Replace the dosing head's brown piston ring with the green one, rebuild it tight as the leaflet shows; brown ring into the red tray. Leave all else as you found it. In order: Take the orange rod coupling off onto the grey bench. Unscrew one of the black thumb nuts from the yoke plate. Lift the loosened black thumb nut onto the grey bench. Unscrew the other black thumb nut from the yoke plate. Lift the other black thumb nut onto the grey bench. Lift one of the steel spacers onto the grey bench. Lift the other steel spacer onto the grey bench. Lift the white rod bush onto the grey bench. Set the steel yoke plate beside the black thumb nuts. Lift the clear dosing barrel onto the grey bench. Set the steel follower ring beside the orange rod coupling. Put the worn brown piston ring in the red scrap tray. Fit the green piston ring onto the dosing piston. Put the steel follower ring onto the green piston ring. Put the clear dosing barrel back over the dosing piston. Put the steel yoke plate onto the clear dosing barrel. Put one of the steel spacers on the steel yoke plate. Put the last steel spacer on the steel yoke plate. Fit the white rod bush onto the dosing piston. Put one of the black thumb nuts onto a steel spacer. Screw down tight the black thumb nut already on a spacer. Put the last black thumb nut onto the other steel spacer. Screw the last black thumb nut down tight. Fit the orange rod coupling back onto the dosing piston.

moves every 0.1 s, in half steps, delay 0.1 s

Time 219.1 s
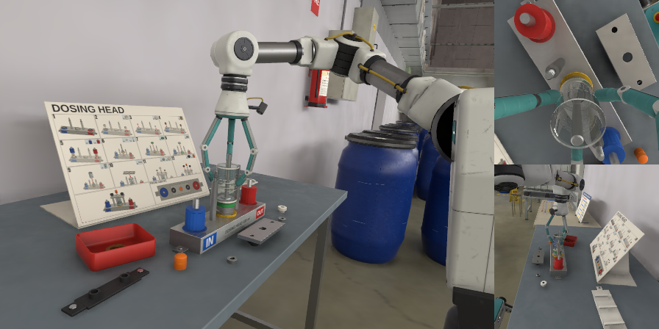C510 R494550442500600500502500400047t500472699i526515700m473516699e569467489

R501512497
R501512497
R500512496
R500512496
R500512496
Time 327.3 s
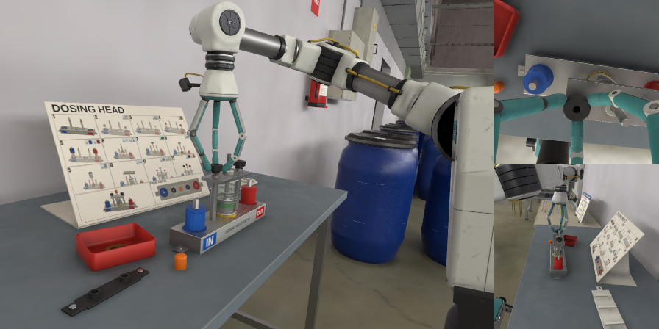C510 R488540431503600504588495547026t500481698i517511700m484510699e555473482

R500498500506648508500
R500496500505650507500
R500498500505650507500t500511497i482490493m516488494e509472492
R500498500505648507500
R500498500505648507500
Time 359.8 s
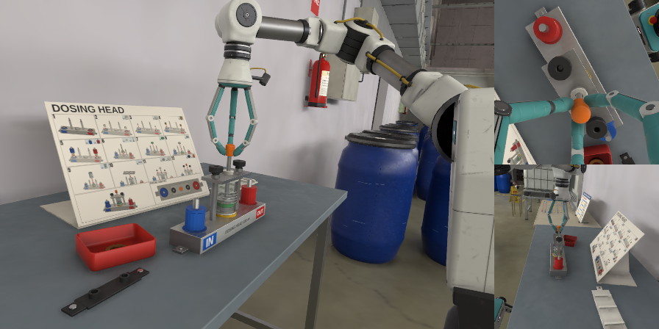C510 R494533443500600500503500400014t500490698i514508699m488508699e573458486

R501516497t500527488
R501516497
R501516497m545480475
R502518499
R502520499
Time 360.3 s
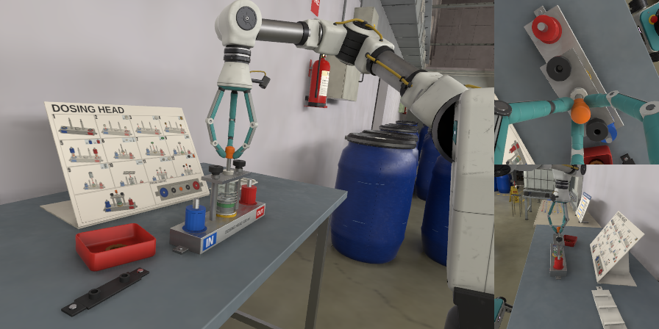C510 R494535443500600500503500400014t500490698i514509699m488508699e572459487

R502522499
R501522497
hold
Rt501526489i453477473
hold
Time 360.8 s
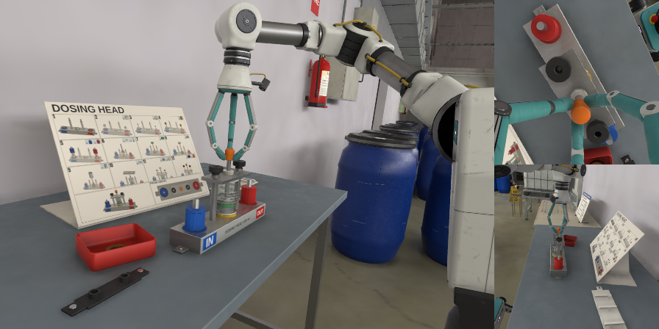C510 R494536443499600500503500400014t500490698i513509699m488508699e572460487

hold
R501508497
R501504497
R501500497
R501496497
R501490497t501525490
R501488497
R503488497
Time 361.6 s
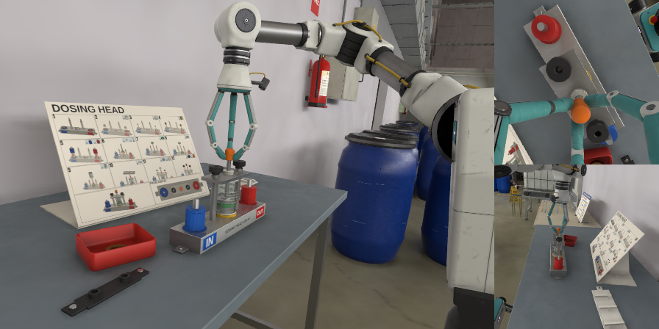C510 R494536443500600500503500400014t500490698i514509699m488508699e572460487

hold
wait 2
R501494497t501525490i452478472m546481475
hold
Rt501521492i458481478m539482480
R501498497t500509497i481492493m518493494
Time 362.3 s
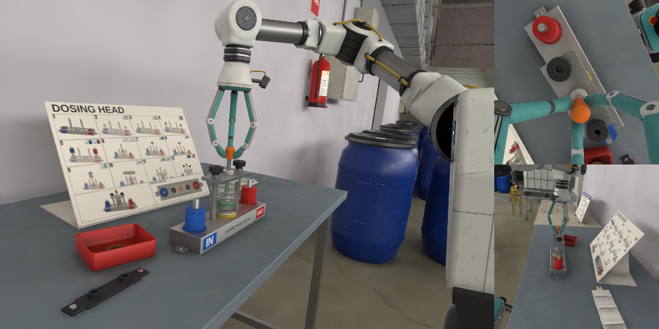C510 R494535443500600500503500400014t500490698i513509699m488508699e572459487

R501502497500498500500t500499500i501500500m500500501
R501504497i501500500m500501500
R501502497500500500500t500499500i501500500m499501499
R501484497t500498500i501500500m499501499
R501462497t500495499i503502499m497502499
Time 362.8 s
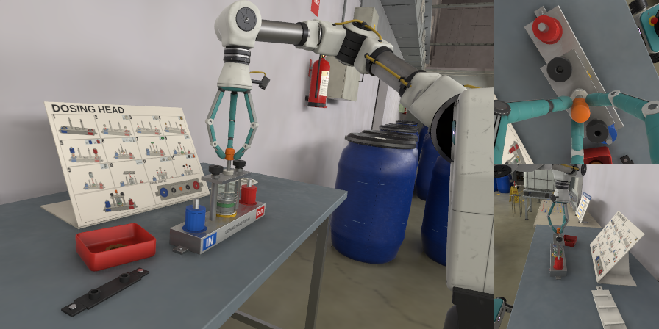C510 R494535443500600500503500400020t500487698i516510700m485510700e572459487

R504428494t500487501i509505500m491504500
R512404488t500483501i512507500m485508500e516462482
R540400472t500481501i515508500m484508500
R574412454t500484500i512507500m488507500
R603428437i508504500m494503500
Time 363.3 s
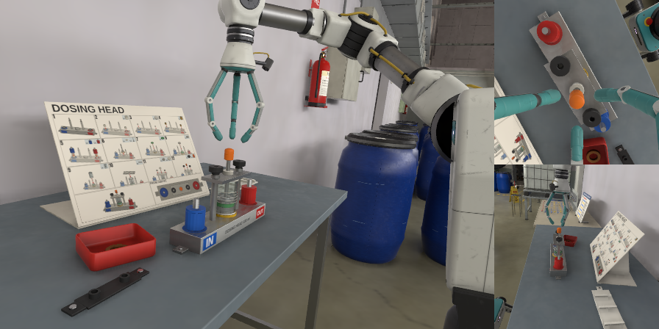C510 R496522442500600500503500400053t500468699i528517700m470517699e575454484

R618440431
R609452435i501500500
R591462444
R560476463
R532486477
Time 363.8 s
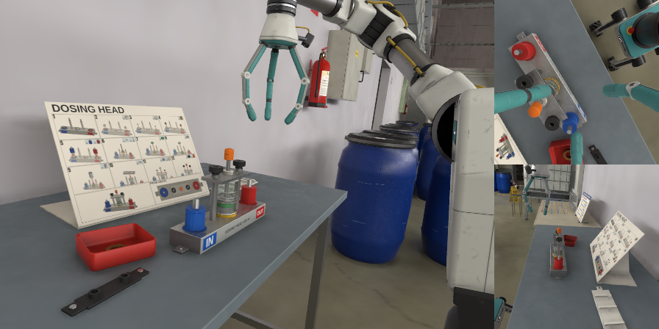C510 R518510430499600500503500400070t500459699i536521700m465520699e588447485

hold
hold
hold
hold
R501498497
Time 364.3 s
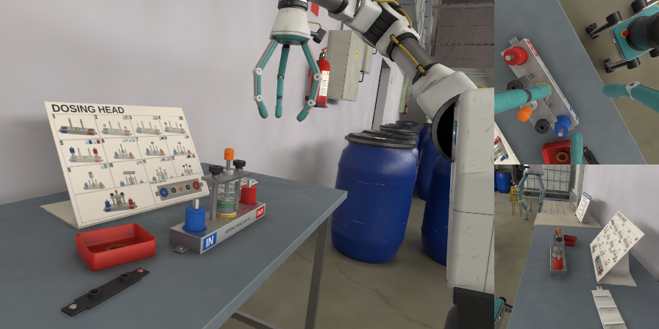C510 R520509428500600500503500400070t500459699i536521700m465520699e588447484

hold
hold
hold
hold
hold
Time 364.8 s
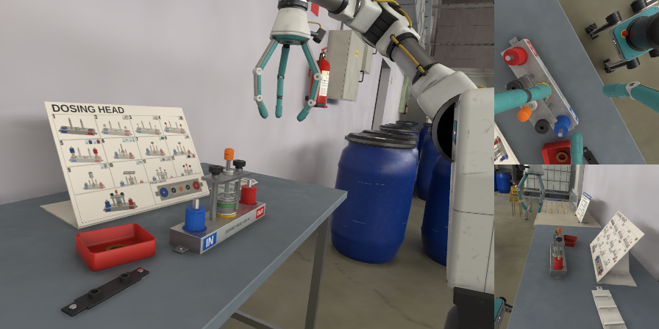C510 R520509428500600500503500400070t500459699i536521700m465520699e588447484

done
